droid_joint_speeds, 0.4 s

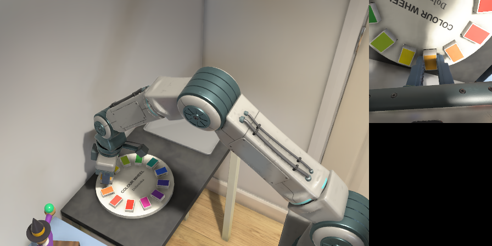R joints 2 47 -9 89 18 37 -38, 666 -74 38, 17 4 -99, -28 96 -1, 21. Torso joints 498. Base. Camera 170 610 1086, 25 -65 -72, -93 -36 0

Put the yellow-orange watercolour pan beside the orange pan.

[0.01, 0.03, 0.01, -0.01, 0.00, -0.02, 0.00, 0.68, 0.000, 0.000, 0.000, 0.000]
